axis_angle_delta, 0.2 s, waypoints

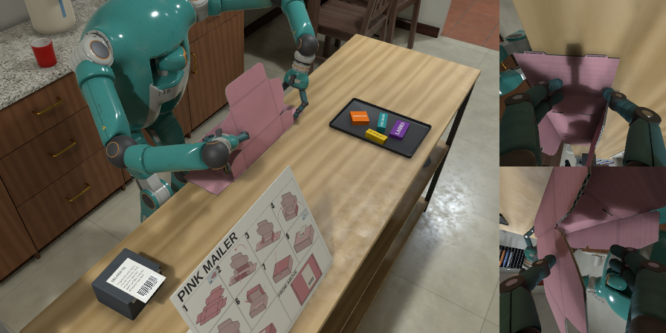R 488 -128 105, -44 77 -47, -77 -59 -25, 80, tips 0 -49 145, 12 48 147, -12 48 147. L 499 203 22, -6 -35 -93, 100 -2 -6, 59, tips 0 38 145, 12 -38 147, -12 -37 147. Base. Camera 1178 -984 995, -43 60 -68, 81 58 0

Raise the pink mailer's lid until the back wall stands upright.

right position: 0.3 -0.7 -1.2; rotation: -0.42 -0.50 0.76 12.5; gripper: 7.8; thumb: 0.0 0.2 0.0; index: 0.0 0.1 0.0
left position: 0.0 0.0 -1.2; rotation: 0.47 0.88 0.10 0.1; gripper: 5.8; thumb: 0.0 0.2 0.1; index: 0.0 0.8 0.0; middle: 0.0 0.0 0.0
base: 0.0 0.0 0.0
